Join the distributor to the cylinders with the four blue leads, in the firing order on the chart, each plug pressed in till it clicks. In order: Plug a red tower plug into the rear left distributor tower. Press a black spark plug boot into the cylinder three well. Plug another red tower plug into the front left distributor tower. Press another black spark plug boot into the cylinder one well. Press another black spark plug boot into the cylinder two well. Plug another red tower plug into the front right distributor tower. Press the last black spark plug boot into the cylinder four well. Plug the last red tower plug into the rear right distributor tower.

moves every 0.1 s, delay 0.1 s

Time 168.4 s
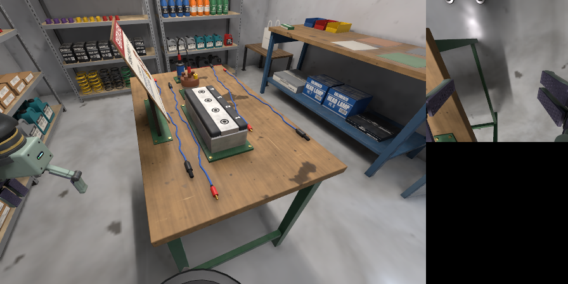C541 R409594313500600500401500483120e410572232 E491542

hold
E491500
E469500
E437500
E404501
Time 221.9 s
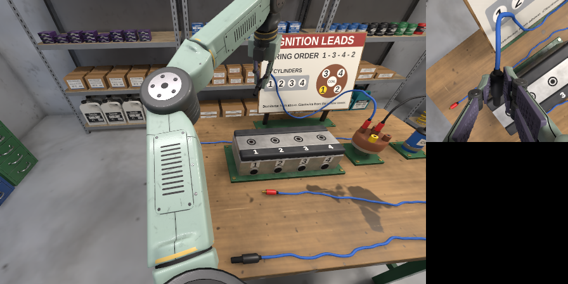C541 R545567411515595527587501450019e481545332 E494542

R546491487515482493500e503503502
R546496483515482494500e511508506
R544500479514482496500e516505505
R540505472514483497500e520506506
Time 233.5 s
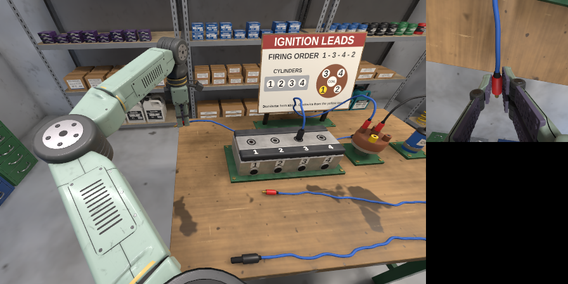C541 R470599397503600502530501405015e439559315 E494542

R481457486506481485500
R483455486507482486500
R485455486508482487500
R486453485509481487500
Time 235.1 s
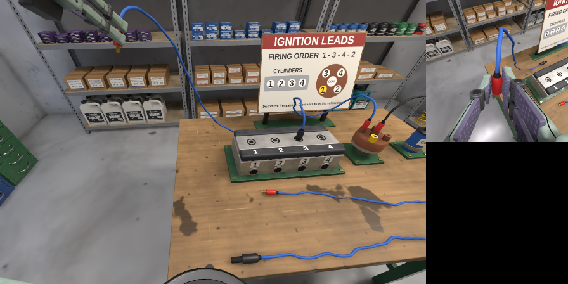C541 R449519361527562574594500466015e416547258 E494542

R495464461508499497500
R495466459507501497500
R496469458506502497500
R497471456506504498500
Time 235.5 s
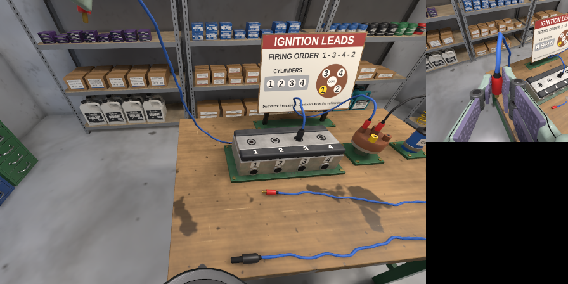C541 R447503343528552581595500467015e416546247 E494542

R498472454505506498500
R498476455504508498500
R499481457503510499500
R499486466502509499500
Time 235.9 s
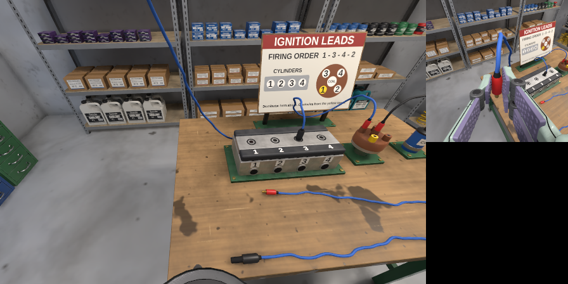C541 R446491323537545581591500459015e416547240 E494542

R499489476501506499500
R500495488
R500499497
hold
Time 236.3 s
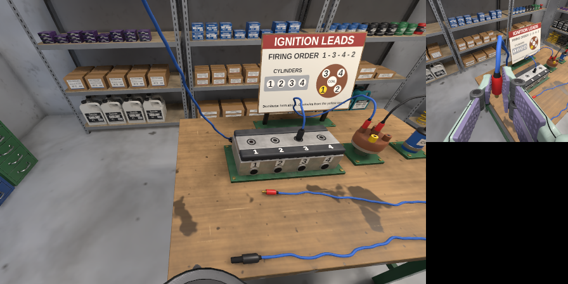C541 R446488314543544579588500452015e416547238 E494542

hold
R500500500
hold
hold
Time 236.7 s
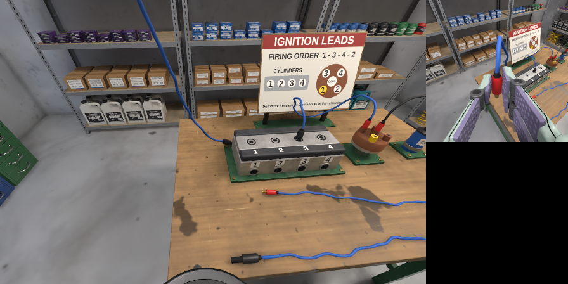C541 R446488314543544579588500452015e416547238 E494542

hold
hold
hold
hold
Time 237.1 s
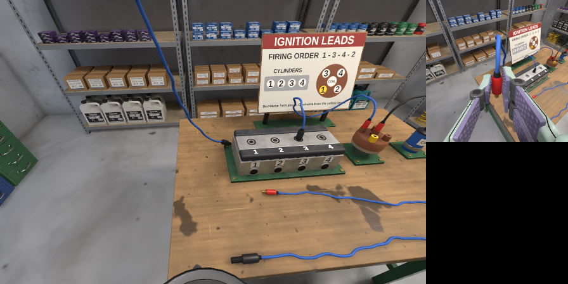C541 R446488314543544579588500452015e416547238 E494542

hold
hold
hold
hold
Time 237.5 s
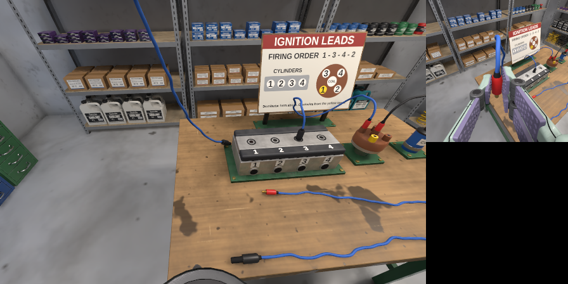C541 R446488314543544579588500452015e416547238 E494542

B498499500
B490496500
B478491500
B466485500
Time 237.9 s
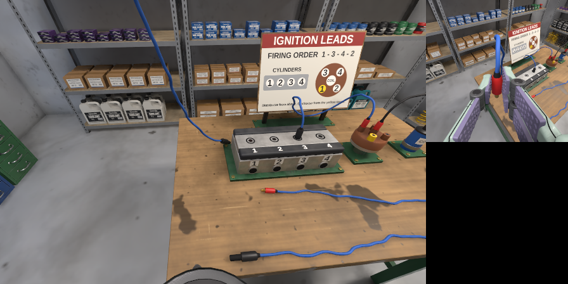C541 R446488314543544579588500452015e416547239 E494542

B456481500
B449478500
B444477500
B443476500
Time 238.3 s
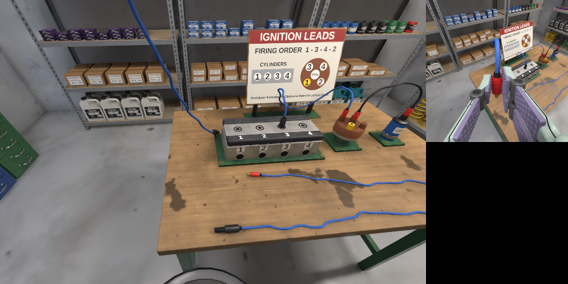C541 R446488314543544579588500452015e415547241 E494542

B444476501
B447477501
B454480500
B462484500
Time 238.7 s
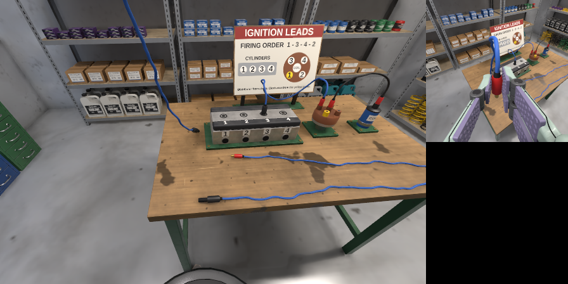C541 R446488314543544579588500453015e415547241 E494542

B471488500
B484493500
hold
B500497500
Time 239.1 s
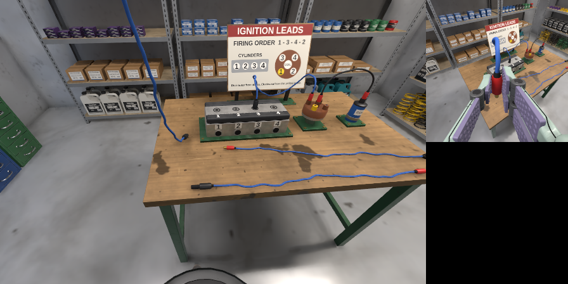C541 R446488314542544579588500453015e416547239 E494542

R499501501500501499500 B501493500
B501488500
B501483500
B501479500
